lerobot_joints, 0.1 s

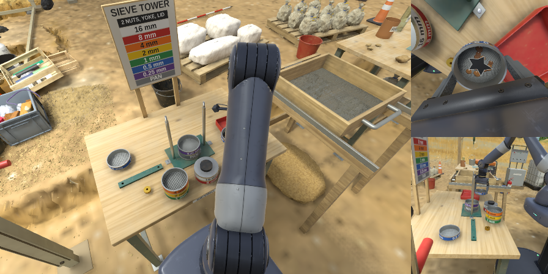R joints 39 52 78 0 50 -97, 451 -318 95, -1 1 -100, 85 -53 -1, 102. Torso joints 516. Base. Camera 7 110 779, 55 -35 -76, -54 -84 0
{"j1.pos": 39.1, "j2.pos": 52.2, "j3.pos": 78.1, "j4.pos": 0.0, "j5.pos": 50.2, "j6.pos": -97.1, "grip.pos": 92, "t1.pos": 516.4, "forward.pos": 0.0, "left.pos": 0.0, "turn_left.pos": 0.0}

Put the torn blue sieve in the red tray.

{"j1.pos": 40.9, "j2.pos": 59.0, "j3.pos": 65.8, "j4.pos": -0.2, "j5.pos": 55.5, "j6.pos": -98.8, "grip.pos": 84, "t1.pos": 516.4, "forward.pos": -0.1, "left.pos": 0.0, "turn_left.pos": 0.0}
